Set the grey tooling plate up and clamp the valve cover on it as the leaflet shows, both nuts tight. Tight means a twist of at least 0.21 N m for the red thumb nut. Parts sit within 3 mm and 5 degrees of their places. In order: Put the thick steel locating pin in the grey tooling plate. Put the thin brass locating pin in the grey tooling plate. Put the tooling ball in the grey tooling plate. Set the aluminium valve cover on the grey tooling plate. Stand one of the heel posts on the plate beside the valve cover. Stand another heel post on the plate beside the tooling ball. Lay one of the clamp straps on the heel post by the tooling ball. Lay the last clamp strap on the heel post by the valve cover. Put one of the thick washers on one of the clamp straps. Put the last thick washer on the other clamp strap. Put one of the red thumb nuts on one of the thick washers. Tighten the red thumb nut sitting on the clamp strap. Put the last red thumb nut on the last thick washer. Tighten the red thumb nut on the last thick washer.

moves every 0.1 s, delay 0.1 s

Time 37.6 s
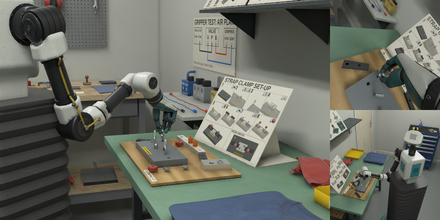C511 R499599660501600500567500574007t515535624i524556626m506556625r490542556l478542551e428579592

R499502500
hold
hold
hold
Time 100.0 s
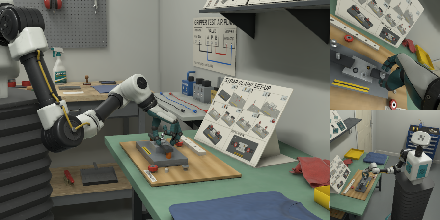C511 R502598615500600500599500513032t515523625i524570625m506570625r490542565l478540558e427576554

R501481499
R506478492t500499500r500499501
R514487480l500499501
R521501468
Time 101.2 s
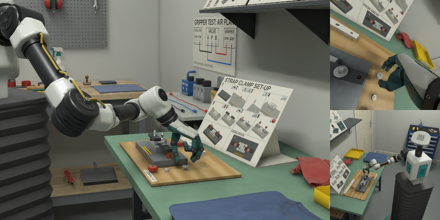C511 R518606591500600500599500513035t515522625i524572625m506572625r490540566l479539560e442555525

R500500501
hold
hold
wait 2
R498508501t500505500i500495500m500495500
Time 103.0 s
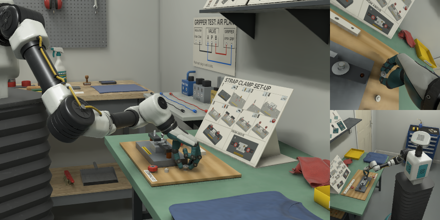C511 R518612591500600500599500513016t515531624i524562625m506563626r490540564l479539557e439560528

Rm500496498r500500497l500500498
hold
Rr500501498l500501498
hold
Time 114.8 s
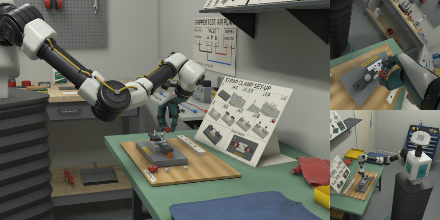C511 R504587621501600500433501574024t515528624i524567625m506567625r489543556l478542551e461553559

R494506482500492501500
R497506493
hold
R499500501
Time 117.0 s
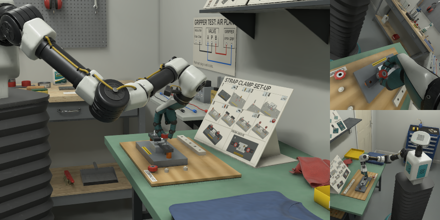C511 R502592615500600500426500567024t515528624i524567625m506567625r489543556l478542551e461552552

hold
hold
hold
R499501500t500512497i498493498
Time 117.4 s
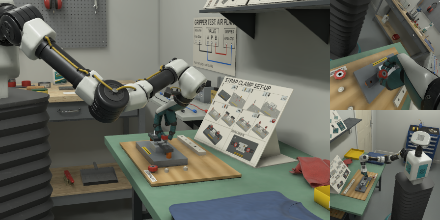C511 R502593615500600500426500567024t515528624i524567625m506567625r489543556l478542551e461552552

R499503500
R498504501t500511497i499494498
R498504501500502500500t500510498i499494499m500495498
R498502501500508500500
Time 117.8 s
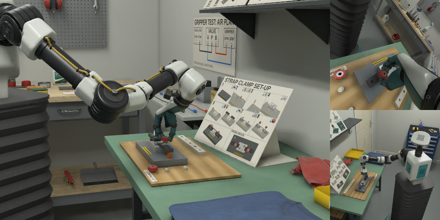C511 R502595615500600500426500567024t515528624i524567625m506567625r489543556l478542551e460553553

R498500501500518500500i499495499
R499500500499533500500
R499500500499546500500
R499500500500549499500
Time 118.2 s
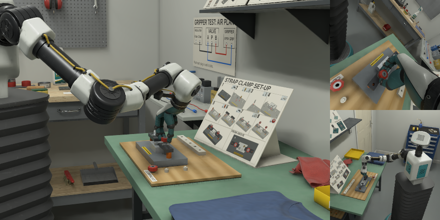C511 R502595615500600499461501592024t514528624i523567625m506566624r489543556l478542551e458549538

R499500500501545499500
R499500501501542500500
R499500501501541500500
R499500501501540500500
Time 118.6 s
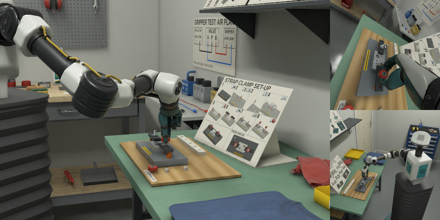C511 R502595615500600499521501598024t514528624i524567625m506567625r489543556l478542551e454543525

R499500501500541499500
R499500501500546499500t502510498m500495499
R500500501500551499500
R500499501500554500500
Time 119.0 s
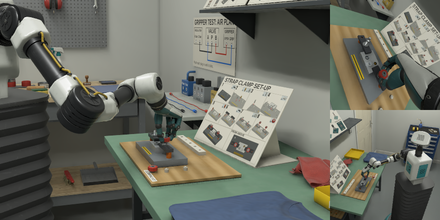C511 R502595615500600500568500573025t514528624i524567625m506567625r489543556l478542551e446553526

R500500501499555500500
R500500501499557500500
R499500501499557500500
R499500501499558500500
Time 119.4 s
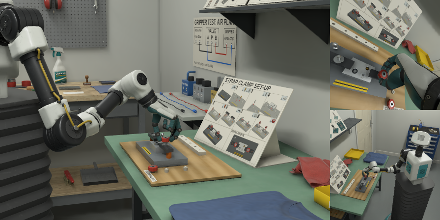C511 R502595615500600501600500494025t515527625i523566625m506566625r489543556l478542551e427577561

R499500500498557500500t501510498i499496499m500497499
R499499500498545500500t500504499i500499500m500499500
R499499500499529500500t500499500i500501500m500501500
R499500500500509500500t500497500i500503500m500503500
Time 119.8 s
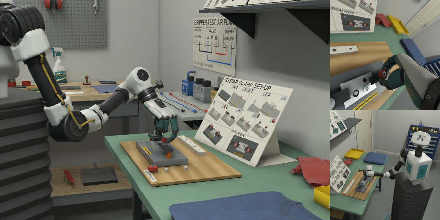C511 R502595615500600500577500437026t514526625i524567625m506566625r489543556l478542551e427576580

R499500500500490500500t501495500i500505500m500505500
R499499500499469500500i500505500
R499498500500453500500i500502500r500499502l500499501
R498498499500444500500m500501500r500499504l501498503
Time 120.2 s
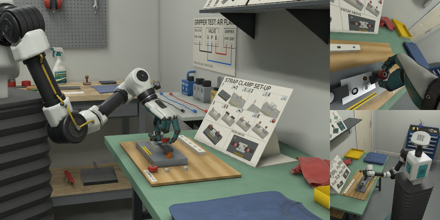C511 R502596615500600500591500459035t515521625i524572625m506571625r489543556l478542551e426577576

R498497500501442500500m500501500l501497504
R499497501501444500500i500501500r500499506l501499505
R499498501501445500500r500500504
R498498501501445500500r500501503l500500502
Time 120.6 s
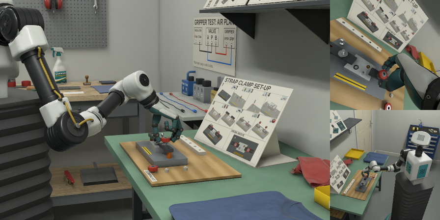C511 R502596614500600499589500546037t515521625i524572625m506572625r490541562l478539557e436568540

R497498502501447500500r500500502l500500502
R498497502501451501500
R499498502501456501500l501500502
R500498502501459501500r500499501
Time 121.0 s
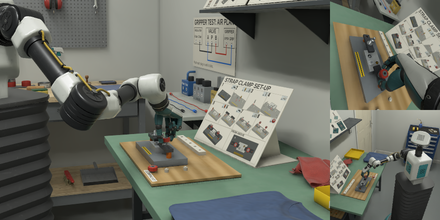C511 R502596614500600499545501590037t515521625i524572625m506572625r490541564l478539558e448550525

R500498501501460501500
R501497501501460500500r500499501
R500497501501459500500
R499498501500454501500r500500501
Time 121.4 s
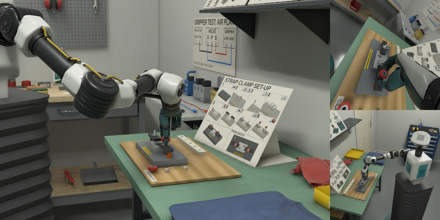C511 R502596614501600500482501598037t515521625i524572625m506572625r490540565l479539559e457545531

R499498502500449501500t500504500i500498500m500497500
R499498503500456501500t500506500i500496500m500495500
R498498502500468500500
R498498500499483500500t500505500i500496500m500495500
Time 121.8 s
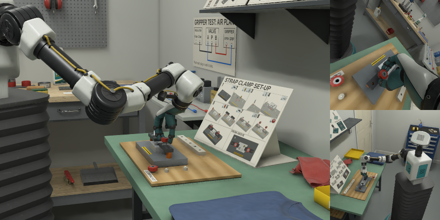C511 R502596615500600500433500574030t515525625i524570625m506569625r490540566l479539559e459552547

Rt500500499i500496500m500495500
Rm500495500
Ri500496500m500501500
Rt500505499i500501500m500499499
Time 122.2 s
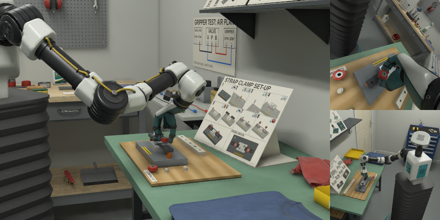C511 R502595615500600500426500567027t515524624i524566625m506565626r490540566l479539559e460553553

R500498499500503500500t500510499i500499500m500497499r500500498l500500499
R499498499500510500500t500511498m500495498r500500497l500500497
R499498500500522499500t500507499i499497499m500496499
R499499500500538499500t501507499i499496499m500494498r500500497
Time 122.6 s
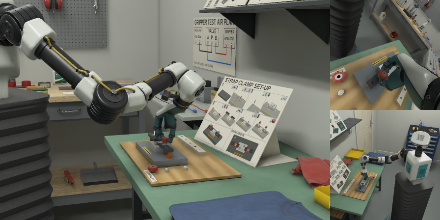C511 R502595615500600500437500578026t515526624i524567625m507566625r490540563l479539557e459552548

R499499499500548500500t502508498r500500497l501501498
R499499499500548500500t502510498i500495499l501501498
R499499500500544500500t502511498m499493498r500500497l501501498
R499499500500541499500i499494498m499492497l500500498
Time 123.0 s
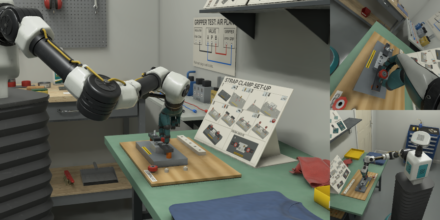C511 R502596615500600499489501599025t515527624i524567625m507566626r490540561l479540555e457546532

R498499501501540499500r500501497l500500498
R498498501501539499500l500500498
R499498501500542500500
R499499501500547500500r500501498l500501498
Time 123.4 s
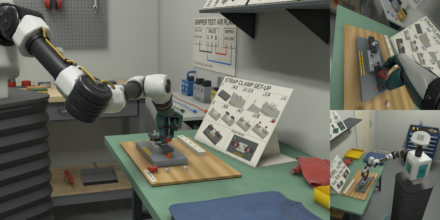C511 R502595615499600500551500586025t515527625i523567625m506566625r490541558l479540552e449549525

R499499501500552499500
R499498501499554499500
R499498501499556500500m500494498r500502499
R499499501499557500500
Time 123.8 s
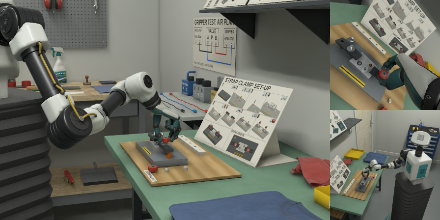C511 R502595615499600501596500528025t516527625i523567625m506565625r490542556l478541551e432573547

R499499501498557500500
R499498501498557500500
R499498501498554500500t500507498i500497499m500496498
R499498501499541500500t500502500i500499500m500499500
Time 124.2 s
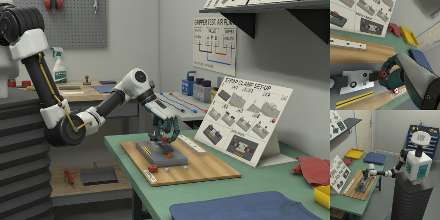C511 R502596615500600501588501452025t515526625i524566625m506565625r490543556l478541551e426578575

R499498501499523500500t500499500i500502500m500502500
R499498500499502500500t501497500i500504500m500504500
R498499500499483500500t502495500i500506500m500506500r500499501l500500501
R498499499500464500500i500503501r500498504l500499503
